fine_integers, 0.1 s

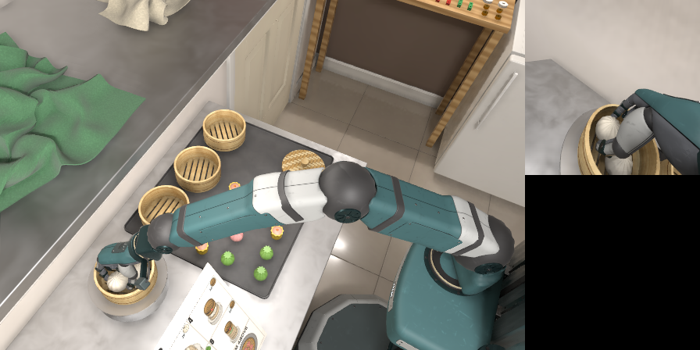R 706 375 104, -3 25 -97, 98 18 2, 27, tips 15 18 124, 15 76 126, 6 45 63. Base. Camera 300 545 1016, 24 -54 -81, -87 -49 7
70614,37460,10383,-18888,-22673,-2599,2704,1504,1811,12441,1542,7556,12566,612,4473,6290,0,0,0

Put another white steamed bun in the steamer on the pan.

70606,37378,8765,-18915,-22614,-2567,1175,1524,2787,12259,1629,6573,12439,614,4482,6292,16,0,-1
